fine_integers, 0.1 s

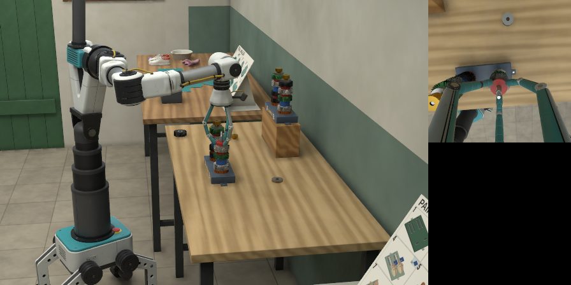R 295 -585 149, 0 0 -100, -87 -48 0, 33, tips 0 -24 199, 19 11 198, -19 10 198. Base. Camera -896 -2324 917, 52 78 -34, 83 -55 0
29532,-58541,14867,27048,-15941,-11,3275,0,-2430,19852,1930,1066,19842,-1934,1044,19849,0,0,0

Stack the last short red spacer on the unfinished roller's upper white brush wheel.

29563,-58606,14575,27052,-15951,13,1797,0,-654,19346,-92,-343,19046,94,-475,18963,-7,8,-3
